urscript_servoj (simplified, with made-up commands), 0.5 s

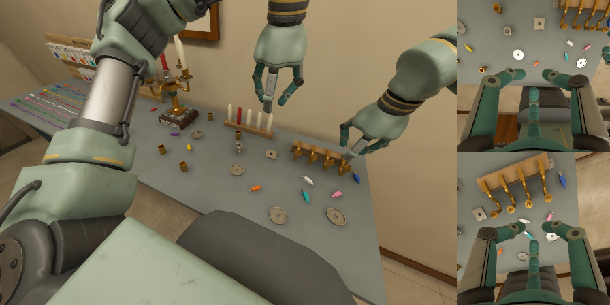R joints 114 32 -101 100 -110 103 -9, 520 -146 180, 15 0 -99, -72 -69 -11, 33, tips 0 -25 146, 21 12 146, -21 13 146. L joints 117 25 -79 97 -117 134 -29, 448 92 308, 10 -2 -99, 54 -84 8, 33, tips 0 25 147, 21 -12 147, -21 -12 147. Torso joints 319. Base. Camera 98 34 493, 61 30 -73, 44 -90 0
right: servoj([1.9925, 0.5630, -1.7622, 1.7483, -1.9218, 1.7983, -0.1639])
right: rq_move(195)
right: set_thumb([0.000, -0.025, 0.146])
right: set_index([0.021, 0.012, 0.146])
right: set_middle([-0.021, 0.013, 0.146])
left: servoj([2.0456, 0.4443, -1.3736, 1.7001, -2.0410, 2.3352, -0.5057])
left: rq_move(195)
left: set_thumb([0.000, 0.025, 0.147])
left: set_index([0.021, -0.012, 0.147])
left: set_middle([-0.021, -0.012, 0.147])
set_torso([0.319])
set_base([0.000, 0.000, 0.0000])

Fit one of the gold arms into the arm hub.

right: servoj([1.9468, 0.5718, -1.8449, 1.5976, -1.9275, 1.6755, -0.7163])
right: set_middle([-0.022, 0.013, 0.147])
left: rq_move(194)
left: set_thumb([0.000, 0.024, 0.147])
left: set_index([0.022, -0.013, 0.147])
